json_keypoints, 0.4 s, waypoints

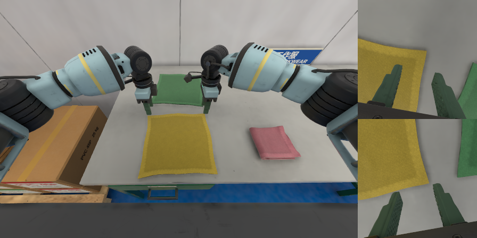R 582 -118 867, -8 -1 -100, 100 1 -8, 45. L 575 131 867, -8 0 -100, 100 2 -8, 43. Base. Head 0 52. Camera 202 0 1266, 62 0 -79, 0 -100 0
{"right": {"points": [591.7, -117.0, 986.3, 549.5, -118.2, 869.4, 614.0, -117.7, 864.1]}, "left": {"points": [583.8, 131.0, 986.9, 606.4, 131.1, 864.9, 543.2, 130.0, 869.7]}, "base": [0.0, 0.0, 0.000], "head": [0.000, 0.908]}

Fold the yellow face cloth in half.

{"right": {"points": [595.5, -115.6, 962.8, 554.1, -116.8, 845.9, 617.1, -116.3, 840.7]}, "left": {"points": [580.9, 131.6, 963.4, 601.8, 131.7, 841.2, 540.0, 130.6, 846.4]}}
